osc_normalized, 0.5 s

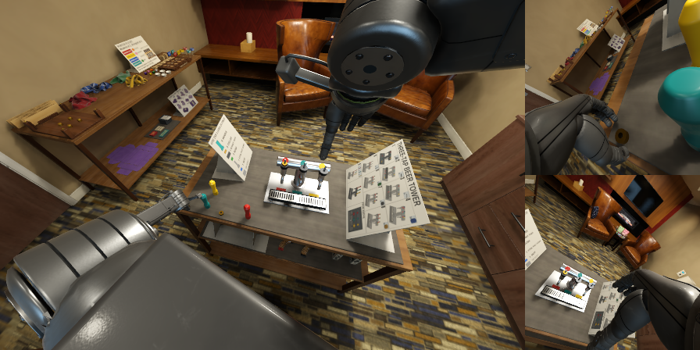R 408 57 570, 0 0 -100, 100 0 0, 81, tips 13 -10 103, 18 89 104, 3 90 105, -11 90 102, -24 88 86. L 312 572 33, 0 0 -100, -39 -92 0, 40, tips 12 -13 104, 20 -66 106, 5 -66 105, -8 -33 55, -18 -33 50. Base. Camera 119 41 775, 56 32 -77, 49 -87 0

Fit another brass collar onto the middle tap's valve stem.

[0.000, 0.000, 0.000, 0.000, 0.000, 0.000, -1.00, 0.000, 0.000, 0.000, 0.000, 0.000, 0.000, 0.000, 0.000, 0.000, 0.000, 0.000, 0.000, 0.000, 0.000, 0.000, -0.001, 0.005, -0.046, 0.000, 0.000, 0.000, 0.06, 0.000, -0.016, 0.000, 0.000, 0.019, 0.000, 0.000, 0.014, 0.000, 0.000, 0.000, 0.000, 0.000, 0.000, 0.000, 0.000, 0.000, 0.000]
